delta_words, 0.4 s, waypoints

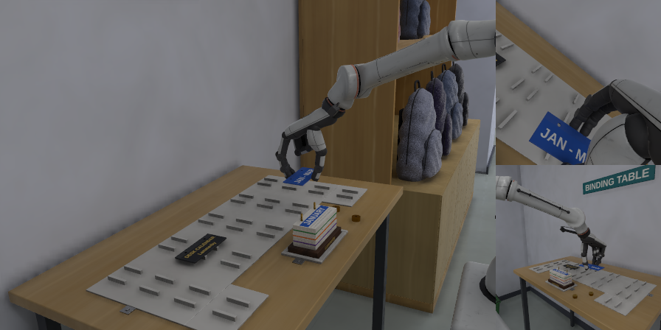R 133 418 1246, -1 100 1, -88 -2 48, 54, tips 21 27 177, 34 102 178, 9 103 178, -14 61 79, -31 59 72. Base. Camera 542, -1 30 95, 100 5 0

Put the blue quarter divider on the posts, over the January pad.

R right 8 down 11 near 143 cw 1 close 15t501508499i499496500m500497499r500501500l500500500 B500500500
